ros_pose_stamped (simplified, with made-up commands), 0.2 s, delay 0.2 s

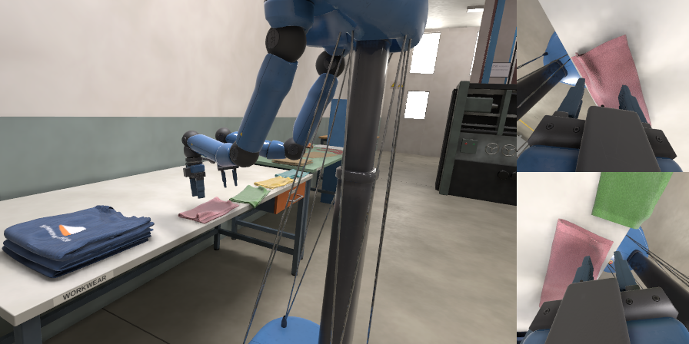R 464 -128 904, -14 -11 -98, -76 -63 18, 38. L 484 78 895, -18 0 -98, 85 -51 -16, 60. Base. Camera -318 1075 1266, 46 -86 -20, -87 -48 7
right_pose: {position: {x: 0.4640, y: -0.1276, z: 0.9042}, orientation: {x: 0.902, y: -0.423, z: -0.043, w: 0.079}}
right_gripper: {position: 0.0383}
left_pose: {position: {x: 0.4841, y: 0.0776, z: 0.8948}, orientation: {x: -0.865, y: -0.493, z: 0.079, w: 0.046}}
left_gripper: {position: 0.0602}
base: {forward: 0.0000, left: 0.0000, turn_left: 0.000}

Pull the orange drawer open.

right_pose: {position: {x: 0.4595, y: -0.1475, z: 0.9162}, orientation: {x: 0.881, y: -0.471, z: -0.023, w: 0.046}}
left_pose: {position: {x: 0.4858, y: 0.0566, z: 0.8971}, orientation: {x: -0.927, y: -0.370, z: 0.057, w: 0.022}}
base: {forward: 0.0001, left: -0.0001, turn_left: 0.000}
